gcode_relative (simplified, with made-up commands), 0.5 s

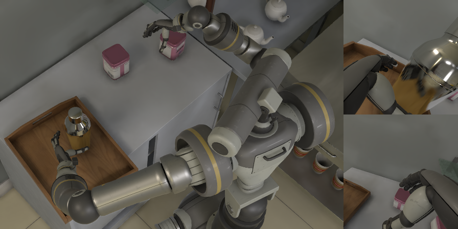R 627 64 384, -12 49 -86, 97 24 0, 71, tips 13 -2 104, 18 81 106, 4 82 105, -11 81 102, -24 82 89. L 536 425 109, 53 -79 -29, -83 -56 1, 81, tips 13 22 96, 18 -101 96, 3 -102 97, -11 -102 94, -24 -99 77. Camera -335 620 1715, 43 -30 -85, -47 -88 8

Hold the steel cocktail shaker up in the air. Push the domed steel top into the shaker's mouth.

T1 G91 G1 X0.0 Y0.0 Z0.0 A0.0 B0.0 C0.0 S71.3
T2 G91 G1 X-39.6 Y57.3 Z38.8
